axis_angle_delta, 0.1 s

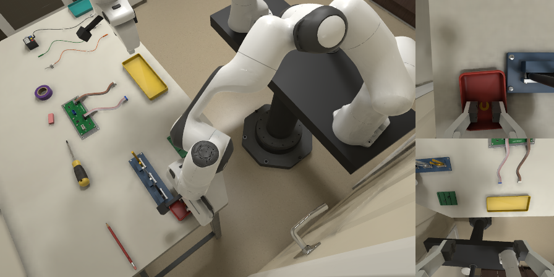R 665 -144 317, 6 6 -100, 1 -100 -6, 80. L 755 281 20, 35 2 -94, 6 -100 0, 19. Camera 770 534 935, -19 -40 -90, -84 55 -6

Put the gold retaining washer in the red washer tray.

left position: 0.0 0.1 0.9
